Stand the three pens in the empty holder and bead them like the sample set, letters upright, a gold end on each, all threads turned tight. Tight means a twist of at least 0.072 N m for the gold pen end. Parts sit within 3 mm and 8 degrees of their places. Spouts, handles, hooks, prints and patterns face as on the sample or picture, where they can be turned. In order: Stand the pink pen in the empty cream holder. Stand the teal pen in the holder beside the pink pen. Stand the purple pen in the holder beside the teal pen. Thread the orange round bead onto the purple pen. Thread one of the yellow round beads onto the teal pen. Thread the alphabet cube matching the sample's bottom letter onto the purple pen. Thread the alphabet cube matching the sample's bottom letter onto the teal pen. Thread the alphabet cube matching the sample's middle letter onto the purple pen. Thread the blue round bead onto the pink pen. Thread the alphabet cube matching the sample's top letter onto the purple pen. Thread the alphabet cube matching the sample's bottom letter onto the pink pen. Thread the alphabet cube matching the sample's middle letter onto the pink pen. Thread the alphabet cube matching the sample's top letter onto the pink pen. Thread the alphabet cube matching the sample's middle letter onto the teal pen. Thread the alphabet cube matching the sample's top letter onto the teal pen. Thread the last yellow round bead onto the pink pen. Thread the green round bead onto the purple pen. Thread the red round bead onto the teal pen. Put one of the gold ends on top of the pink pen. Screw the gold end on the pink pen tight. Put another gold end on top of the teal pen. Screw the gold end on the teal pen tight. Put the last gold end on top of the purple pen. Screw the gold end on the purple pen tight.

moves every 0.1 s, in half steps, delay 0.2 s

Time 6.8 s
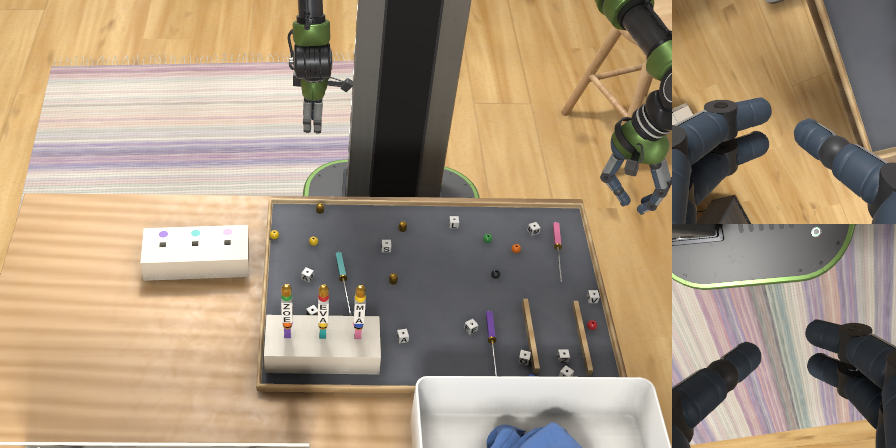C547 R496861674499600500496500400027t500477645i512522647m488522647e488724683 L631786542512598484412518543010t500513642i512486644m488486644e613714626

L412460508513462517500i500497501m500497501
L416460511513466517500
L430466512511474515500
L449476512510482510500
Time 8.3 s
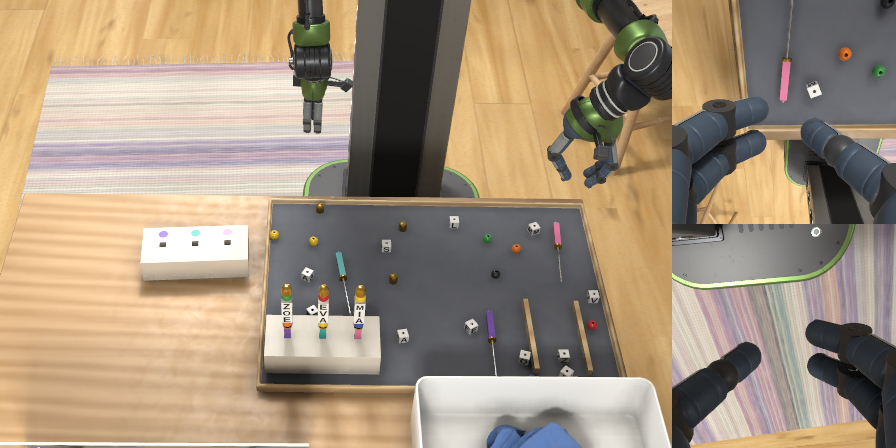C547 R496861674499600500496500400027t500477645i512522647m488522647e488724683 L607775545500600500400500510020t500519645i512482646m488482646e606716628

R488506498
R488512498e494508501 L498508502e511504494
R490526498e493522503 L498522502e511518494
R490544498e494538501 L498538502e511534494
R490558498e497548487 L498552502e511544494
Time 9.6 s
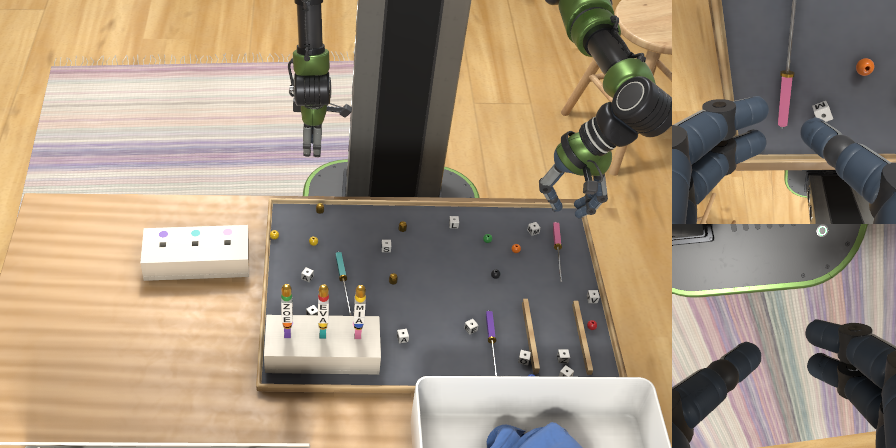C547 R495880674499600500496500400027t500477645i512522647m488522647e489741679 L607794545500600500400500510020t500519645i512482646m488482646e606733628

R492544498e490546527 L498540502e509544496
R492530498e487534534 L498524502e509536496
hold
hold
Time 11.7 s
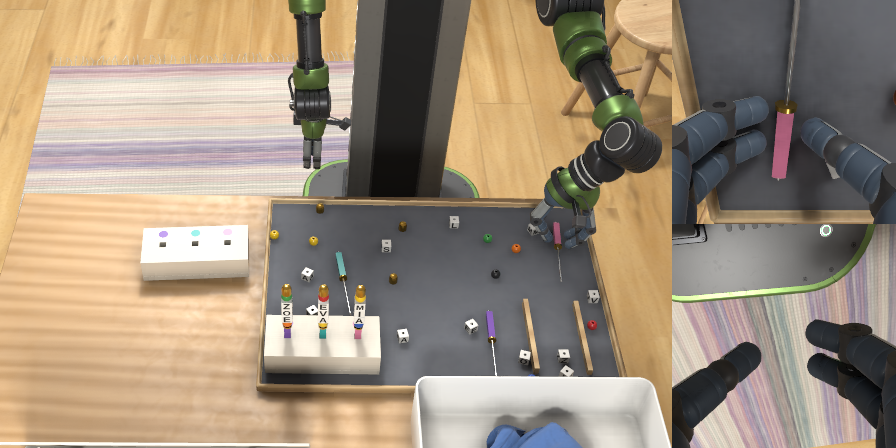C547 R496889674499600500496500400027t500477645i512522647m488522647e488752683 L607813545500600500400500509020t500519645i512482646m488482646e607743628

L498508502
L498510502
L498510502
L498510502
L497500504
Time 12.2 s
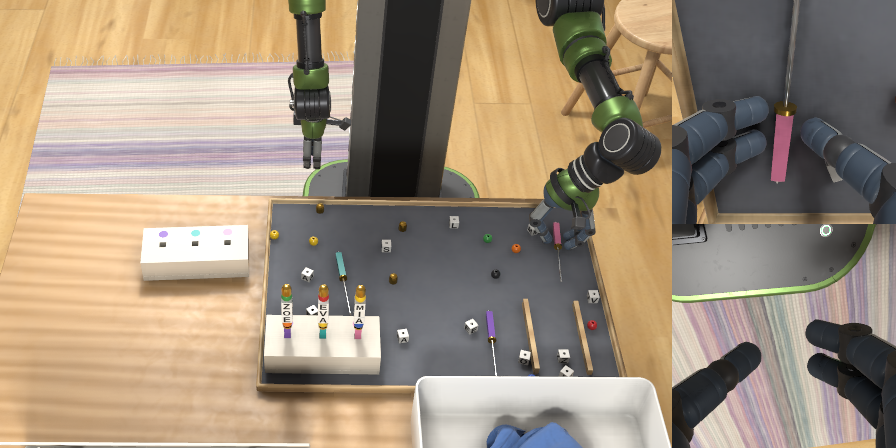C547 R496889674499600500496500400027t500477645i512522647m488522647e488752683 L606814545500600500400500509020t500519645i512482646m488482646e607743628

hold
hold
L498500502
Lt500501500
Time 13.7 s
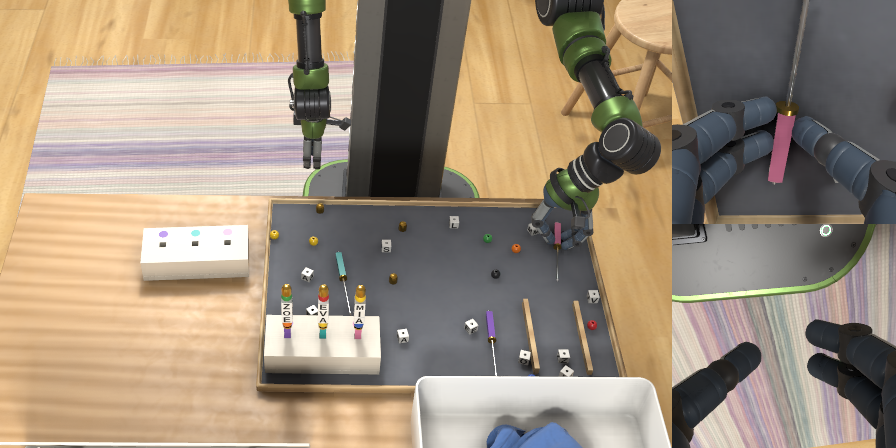C547 R496889674499600500496500400027t500477645i512522647m488522647e488752683 L606814545500600499400500510009t500513646i512487647m488487647e607744628

Lt500490494i500508496m500508496
Lt500487493i500511495m500510495
Lt500488495
Lm500510496
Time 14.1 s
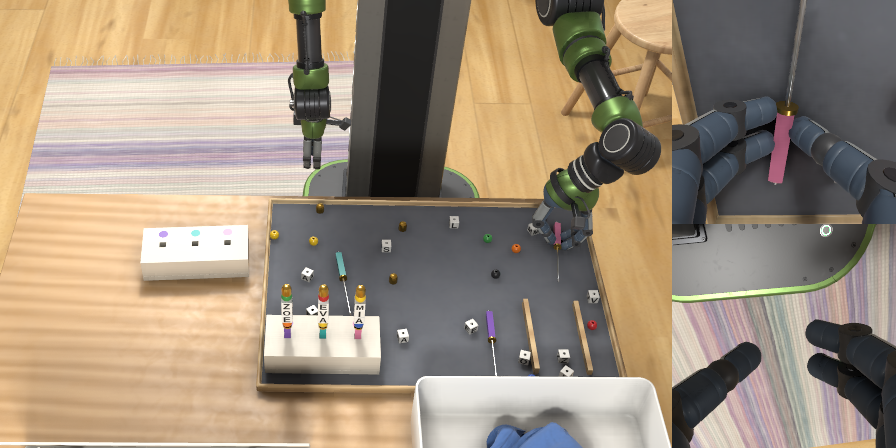C547 R496889674499600500496500400027t500477645i512522647m488522647e488752683 L606814545500600500400500510006t500511645i512488647m488488647e607744628

hold
hold
hold
hold
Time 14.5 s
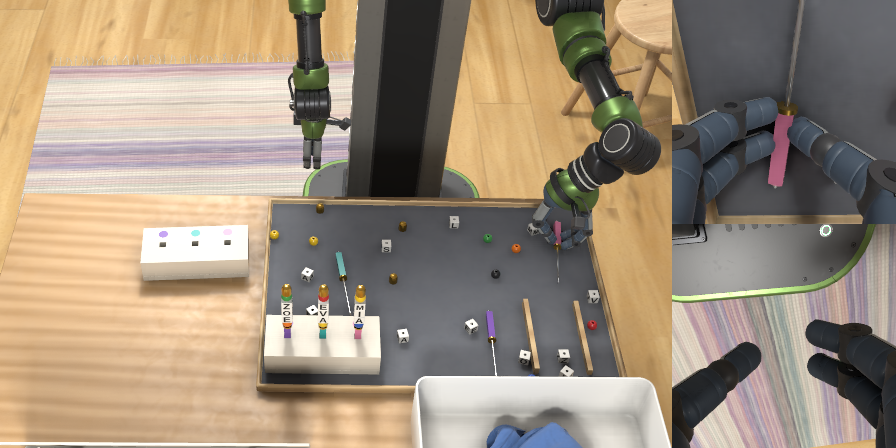C547 R496889674499600500496500400027t500477645i512522647m488522647e488752683 L606814545500600500400500510006t500511645i512488646m488488646e607744628

L498484502
L498468502498500502500
L492458500491506506500
L486458499481510512500
L478462495472514519500
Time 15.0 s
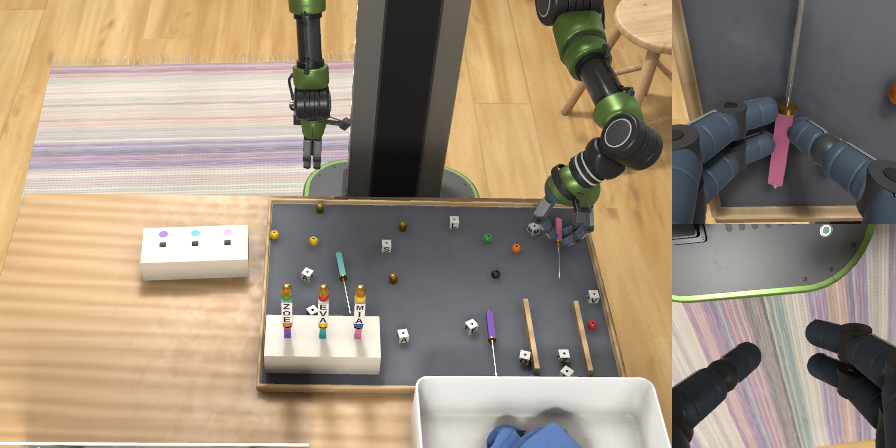C547 R496889674499600500496500400027t500477645i512522647m488522647e488752683 L606811545499600499400499510005t500511645i512488646m488488646e606744628

L473464494467516522500
L469466491467518522500
L468468489467518522500
L466468489467518522500
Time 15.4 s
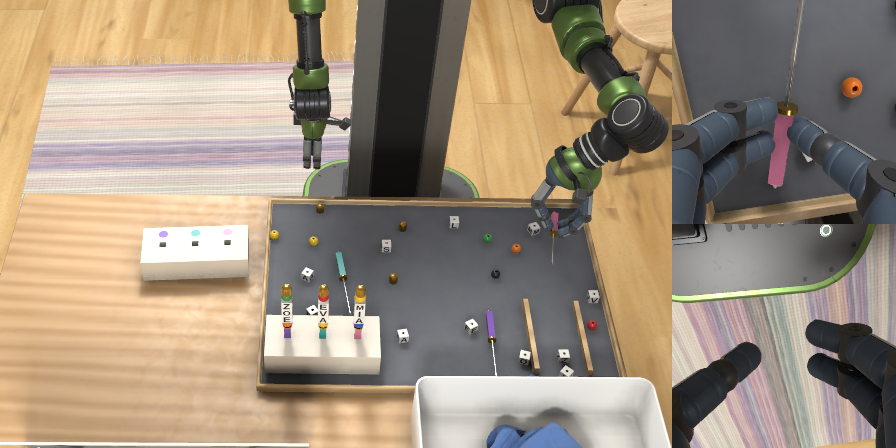C547 R496889674499600500496500400027t500477645i512522647m488522647e488752683 L602803543487597482402490520005t500511645i512488646m488488646e606746634

L466468489467516522500
L468468489467516522500
L468470489467516522500
L468468489467518522500
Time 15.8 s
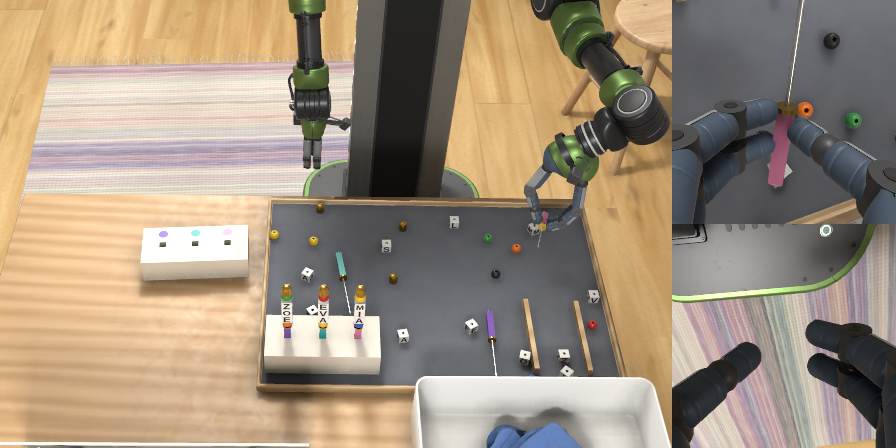C547 R496889674499600500496500400027t500477645i512522647m488522647e488752683 L596797541471589465407483533005t500511645i512488646m488488646e606748638

L468468487467518522500
L468468487467518522500
L468470487467516522500
L468470489467516522500
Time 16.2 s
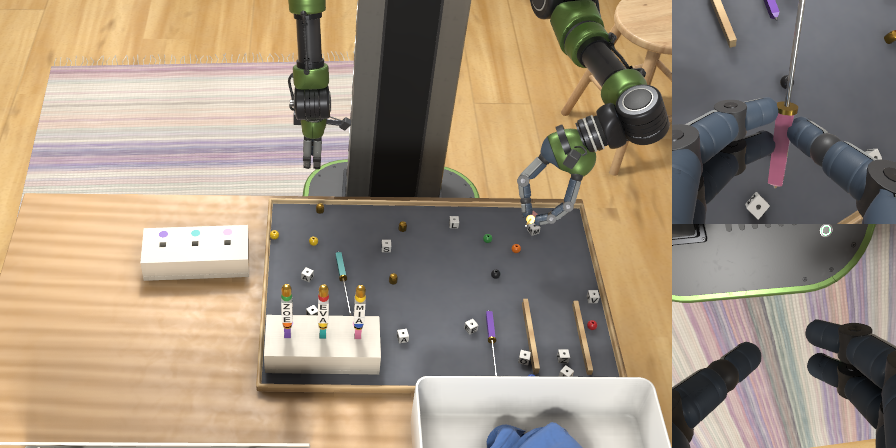C547 R496889674499600500496500400027t500477645i512522647m488522647e488752683 L590791538455575452414478547005t500511645i512488646m488488646e607748640

L471472490469516520500
L477478493476512515500
L483484494483508511500
L488492498491504506500
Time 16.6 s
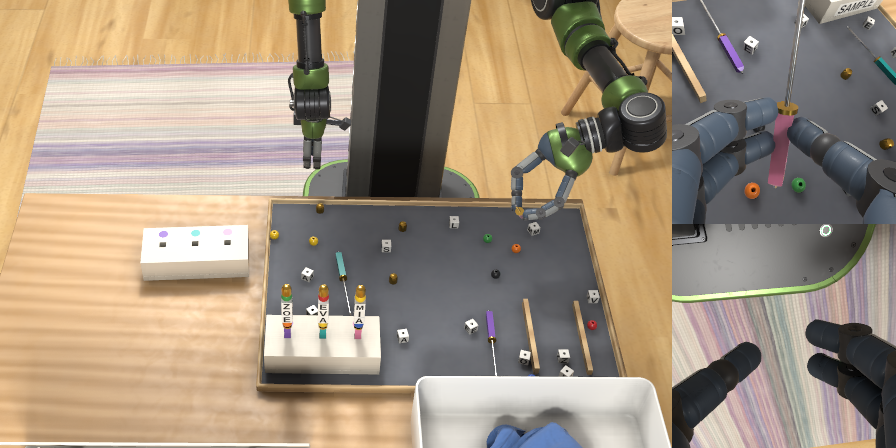C547 R496889674499600500496500400027t500477645i512522647m488522647e488752683 L585785535440558444423478559005t500511645i512488646m488488646e607748640

hold
hold
hold
hold
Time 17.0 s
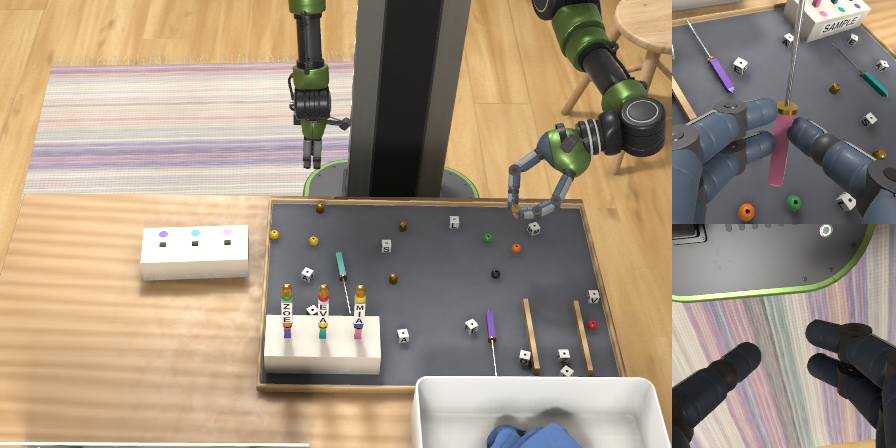C547 R496889674499600500496500400027t500477645i512522647m488522647e488752683 L583783535437552443425478563005t500511645i512488646m488488646e607748639

B503498493
B508495482
B514491469
B519487457
B523483446
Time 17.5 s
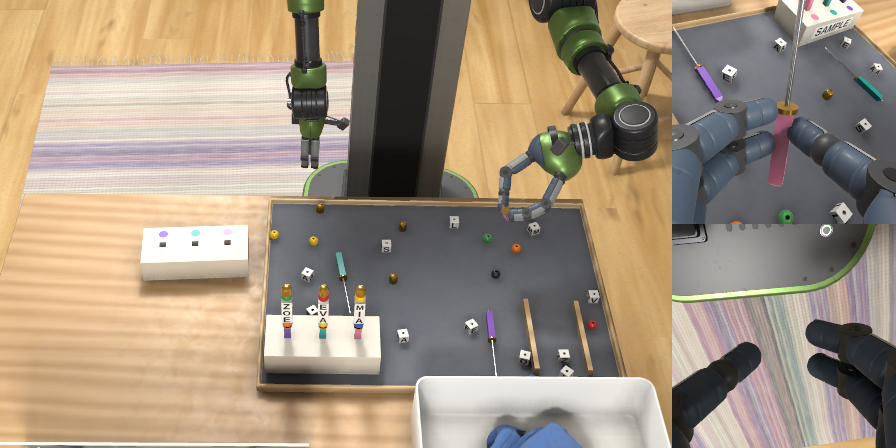C547 R494888674499600499492499400027t500477645i512522647m488522647e487752683 L577783532435552445427478565005t500511645i512488646m488488646e605748636

B526480438
B529478432
B531474424
B531474423
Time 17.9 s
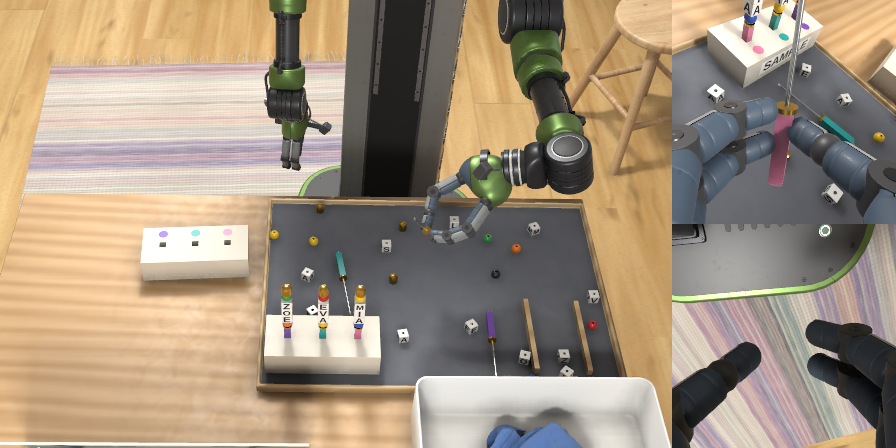C547 R483888673499600499476499403027t500477645i512522647m488522647e479752683 L541783519427552456439479577005t500511645i512488646m488488646e589748619

B531477426
R497504495 B530479429
Lt500490496i500511495 B528481433
B524482440
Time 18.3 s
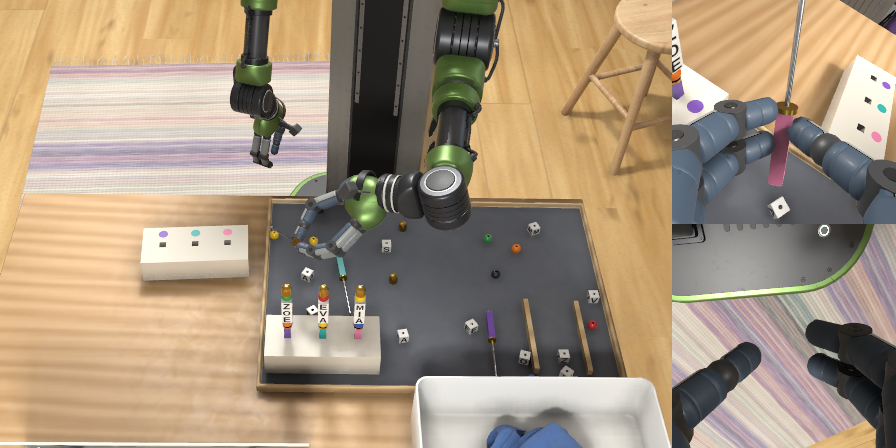C547 R468889675499600500454499411027t500477645i512522647m488522647e466752685 L489784512419552475459478588005t500511645i512488646m488488646e559747596

R497506504 B521485449
B517488459
R498504498 B513491471
R502502498500500500500 B508494485
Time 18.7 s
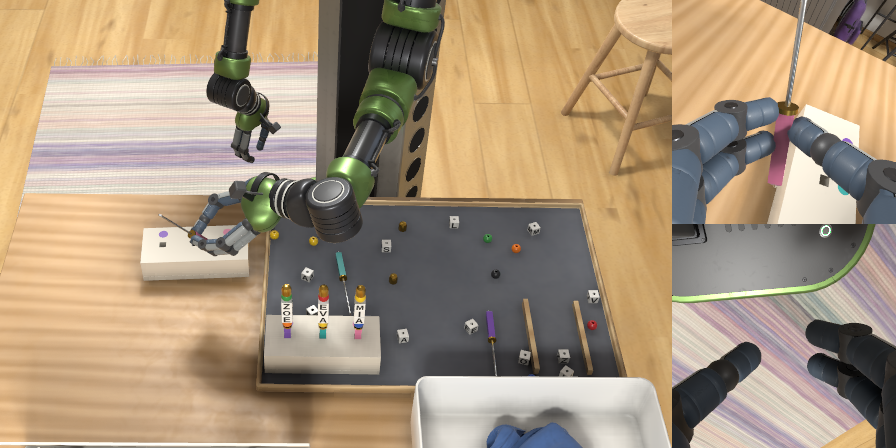C547 R459889679499600500439500421027t500477645i512522647m488522647e458752690 L451783515416553489475479594005t500511645i512488646m488488646e533747585

hold
R508502502
hold
hold
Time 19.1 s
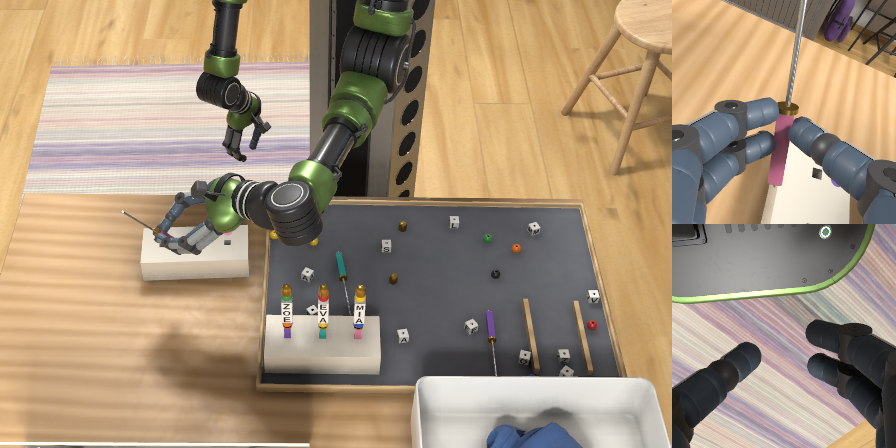C547 R456889680500600500436500423027t500477645i512522647m488522647e455752692 L441784516415553493478478595005t500511645i512488646m488488646e525747583

hold
R498504500
hold
hold
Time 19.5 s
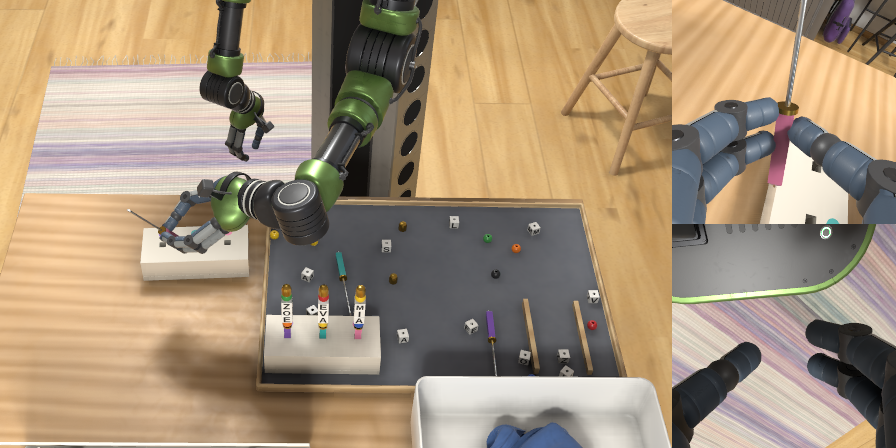C547 R457889680499600500436500423027t500477645i512522647m488522647e455752692 L443783516415552493478478595005t500511645i512488646m488488646e525747583

hold
hold
hold
R500504500
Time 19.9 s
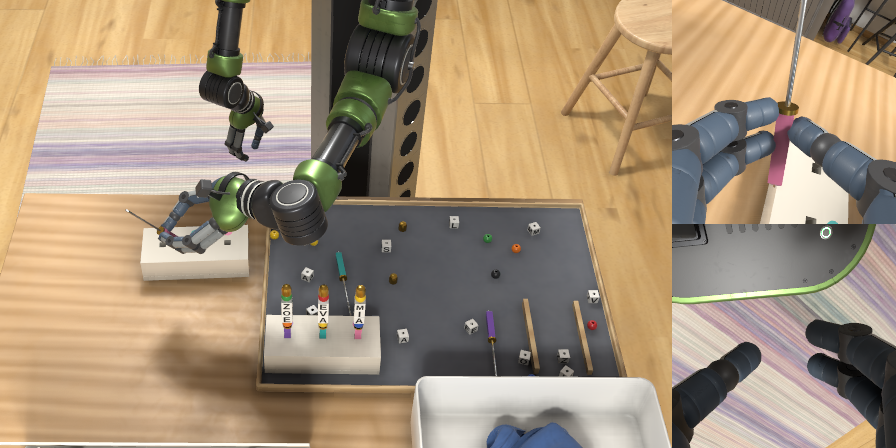C547 R457888680499600500436500423027t500477645i512522647m488522647e455752692 L442783516415552493478478595005t500511645i512488646m488488646e525747583

L503502505498500502500
L510504510496500507500
L523508519493498515500
L535514530487496522500
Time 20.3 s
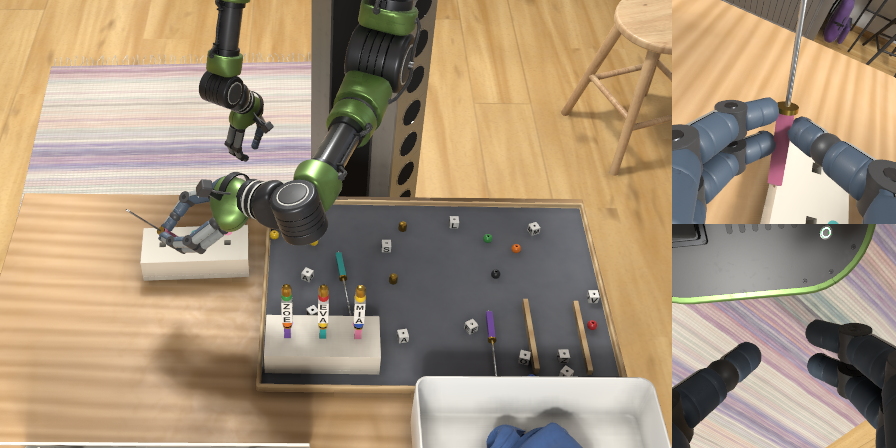C547 R457888680499600500436500423027t500477645i512522647m488522647e455752692 L443784516415552492478479595005t500511645i512488646m488488646e525747583

L545520538482496529500
L550522545479496534500
L554524546478496536500
L553524548478494536500
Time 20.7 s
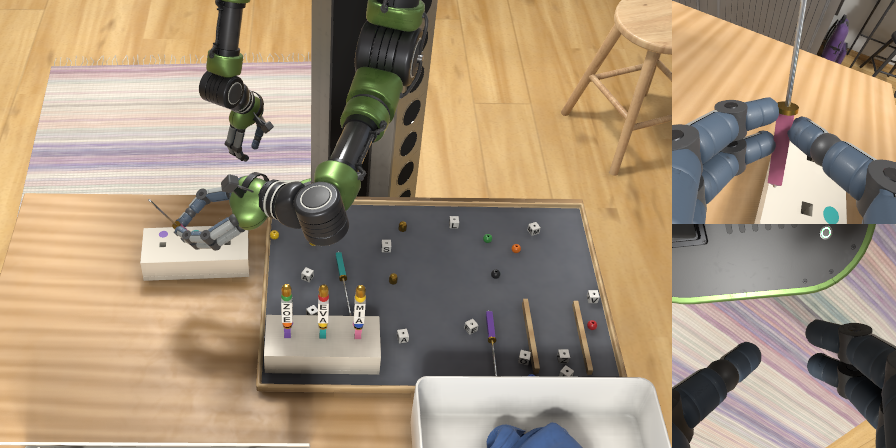C547 R457888680499600500436500423027t500477645i512522647m488522647e455752692 L449786521408538487479484596005t500511645i512488646m488488646e529750590

L554524546480494537500
L550522545480494535500
L545520540481496531500
L532516531485498523500m500511496
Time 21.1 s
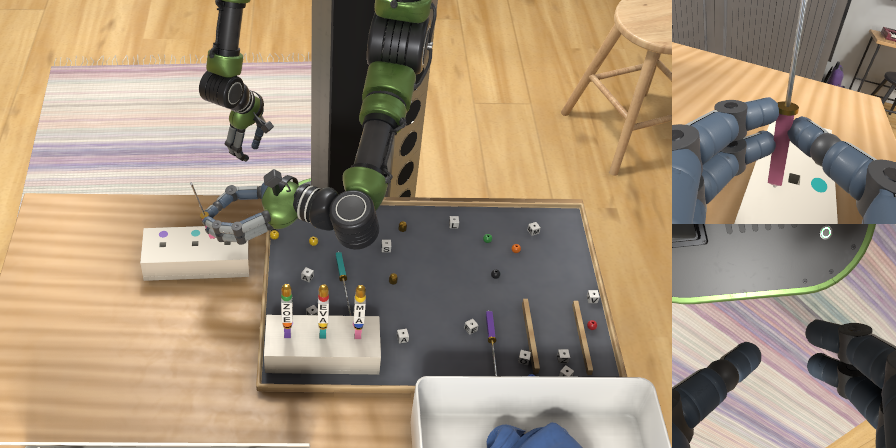C547 R457888680499600500436500423027t500477645i512522647m488522647e455752692 L458789529403514480479491597005t500511645i512488646m488488646e534752601

L521510519491498514500
L511506508
hold
hold
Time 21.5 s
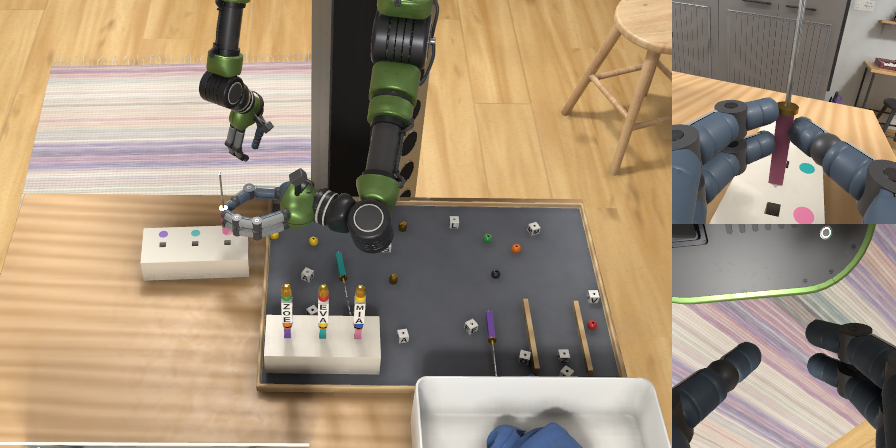C547 R457888680499600500436500423027t500477645i512522647m488522647e455752692 L464791534403499478478496597005t500511645i512488646m488489646e535752604

hold
hold
hold
L500502500
L500504500
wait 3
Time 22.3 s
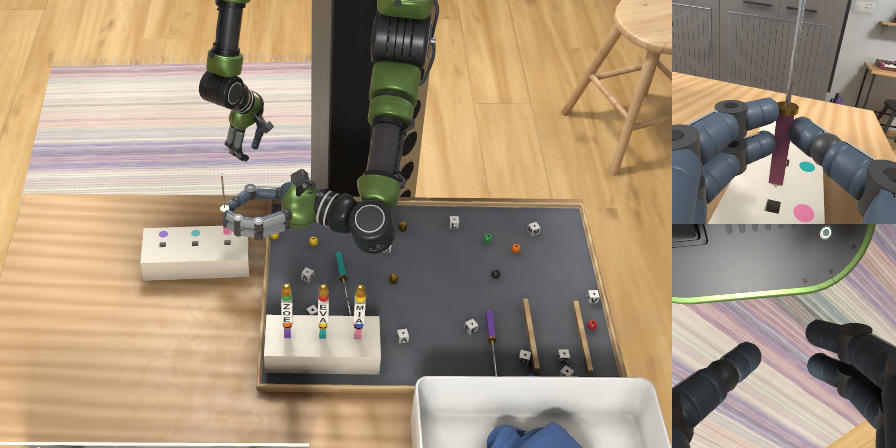C547 R457888680499600500436500423027t500477645i512522647m488522647e455752692 L464791534403499478478496597005t500511645i512489646m488489646e535752604

hold
L502504500500502500500
L502510500
L502512500502504500500
L502514500
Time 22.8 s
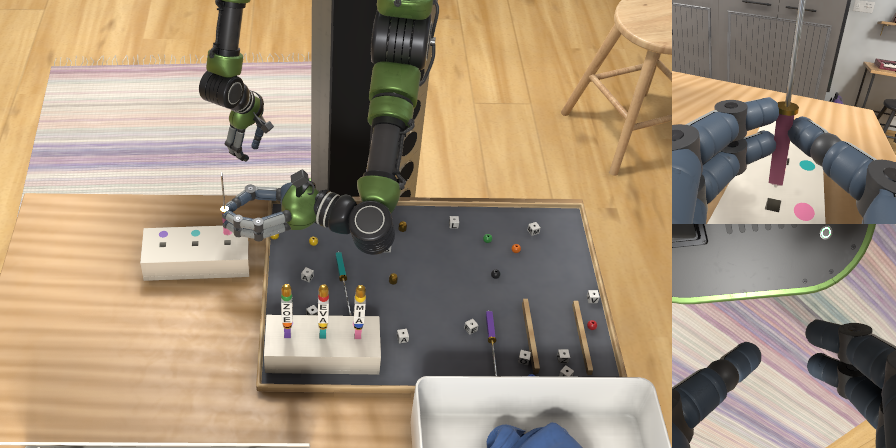C547 R457888680499600500436500423027t500477645i512522647m488522647e455752692 L464792534402499478478496598005t500511645i512489646m488489646e535752603

L502514500502504500500
L504516501
L502514500500504500500
L502514500
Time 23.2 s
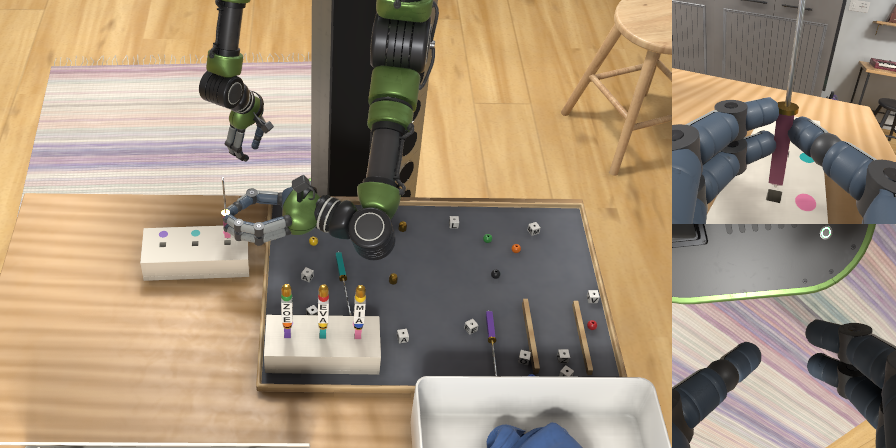C547 R457888680499600500436500423027t500477645i512522647m488522647e455752692 L465794534402499480480495598005t500511645i512489646m488489646e535752601

L502514502
L502514502
L500514502
L500514500
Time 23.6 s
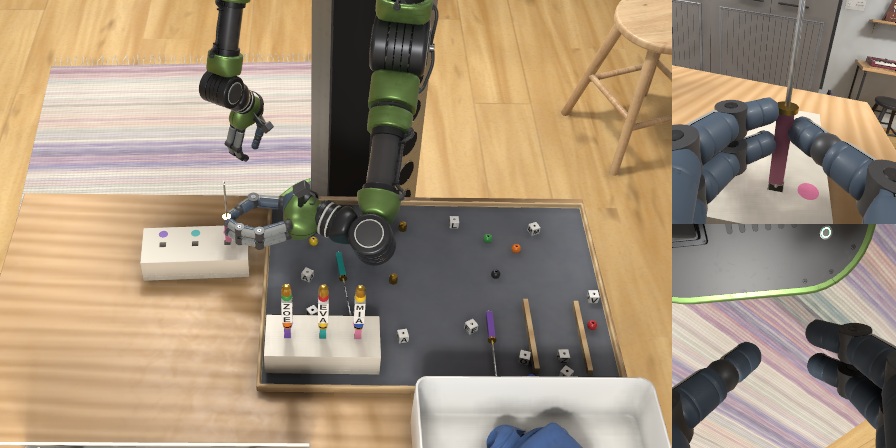C547 R457888680499600500436500423027t500477645i512522647m488522647e455752692 L465797534402498482482495598005t500511645i512489646m488489646e534752598

L500514502
L502514502
L502514502
L502514502
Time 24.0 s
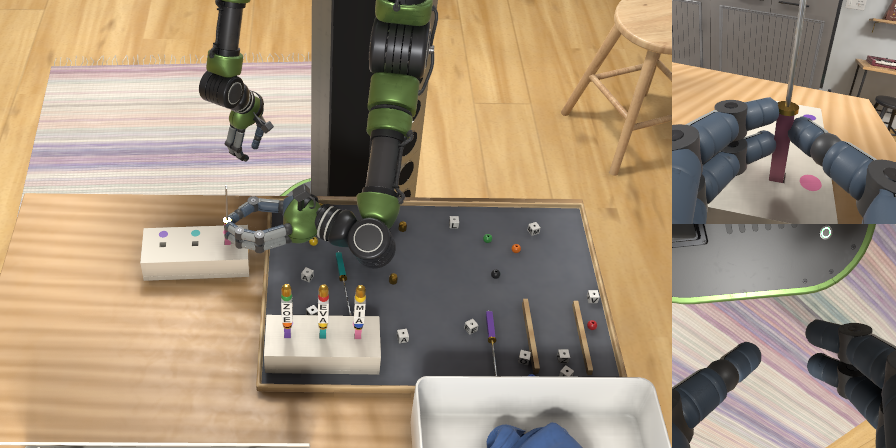C547 R457888680499600500436500423027t500477645i512522647m488522647e455752692 L465799534402498482482495598005t500511645i512489646m488489646e534751596

L502514500
L502514500t500490496i500510496m500511494
L502514500
L500514502
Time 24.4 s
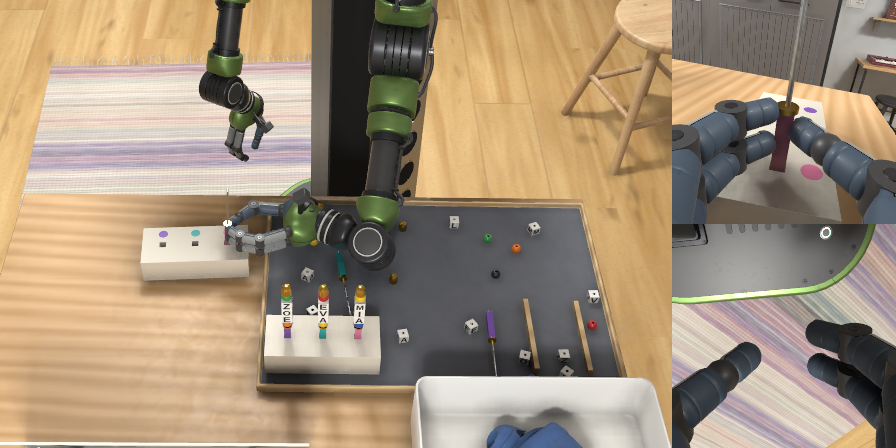C547 R457888680499600500436500423027t500477645i512522647m488522647e455752692 L465801534402498482482495598005t500511645i512489646m488489646e534751595

L502512502
hold
hold
L502502500
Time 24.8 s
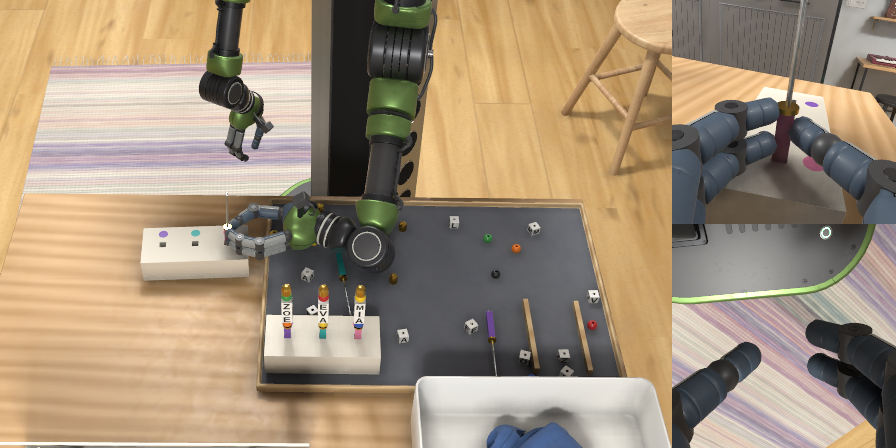C547 R457888680499600500436500423027t500477645i512522647m488522647e455752692 L465803534402498482482495598006t500511645i512489646m488489646e533751593

hold
Lt500492497i500508497m500509497
Lt500497499i500503499m500503499
L502502500502498498500t500501500i500499500m500499500
Lt500502500i500498500m500498500
Lt500503500i500497500m500497500
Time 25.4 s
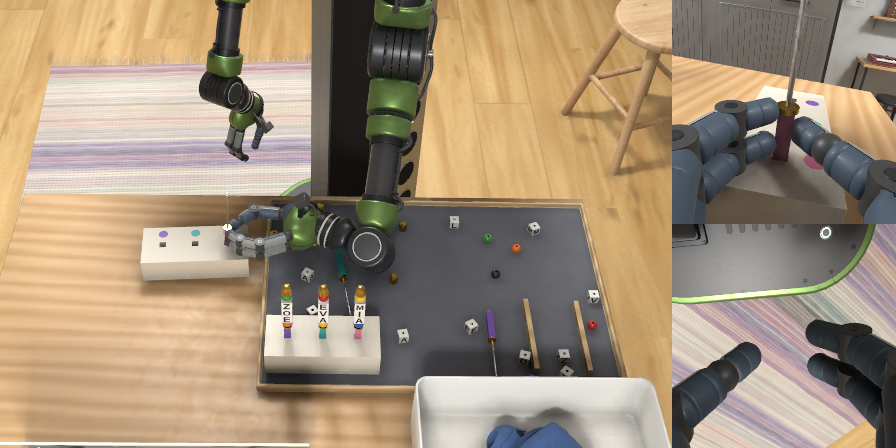C547 R457888680499600500436500423027t500477645i512522647m488522647e455752692 L465803534402499482482495598007t500512646i512488646m488488646e533751592

Lt500504500i500496500m500496500
Lt500506500i500495500m500495500
L511498504
L523496507
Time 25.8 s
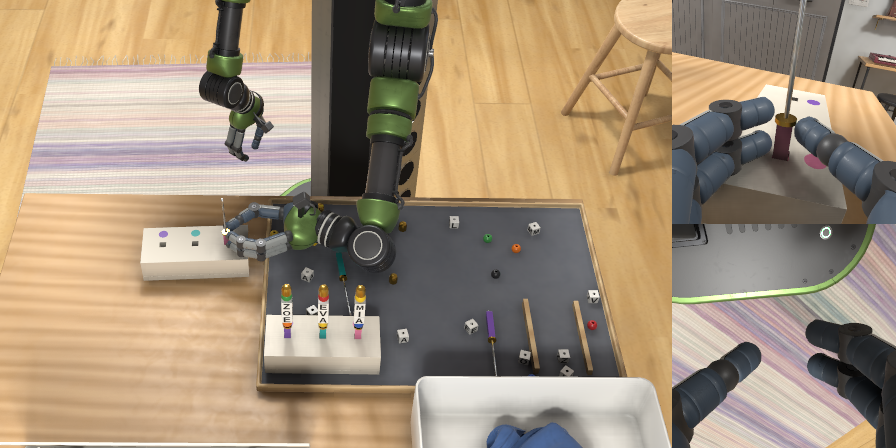C547 R457888680499600500436500423027t500477645i512522647m488522647e455752692 L465803534402499481481494598014t500516646i512485646m488485646e533751593

L535490509t500501500
L541482509
L535480499505496495500
L525482489512490490500
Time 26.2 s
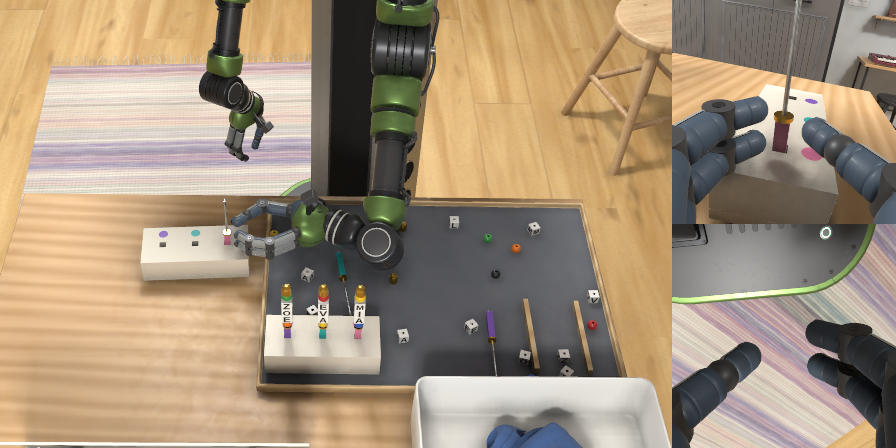C547 R457888680499600500436500423027t500477645i512522647m488522647e455752692 L469802535402500481481494598021t500520646i512482646m488482646e534751596

L515488477521482486500
L514496472526478481500
L514498470529476479500
L515500468529476479500
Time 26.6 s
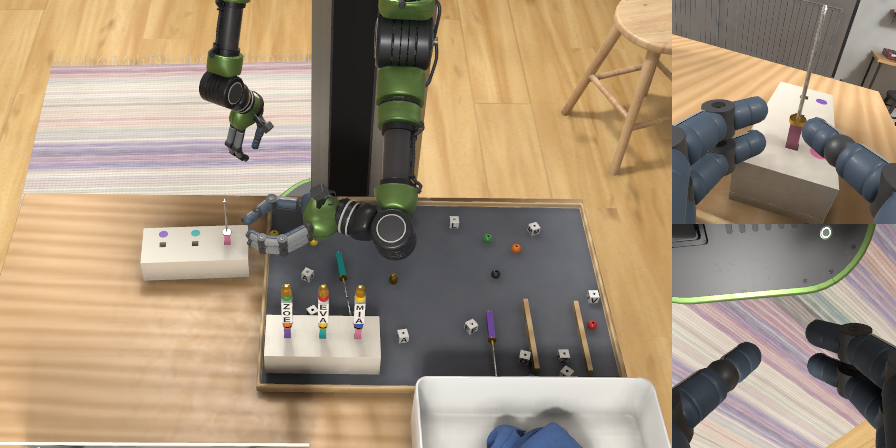C547 R457888680499600500436500423027t500477645i512522647m488522647e455752692 L474799532404508474473487595021t500520646i512482646m488482646e536752602

L515500468529474479500
L515500466529474479500
L517498469529474479500
L519498469529476479500
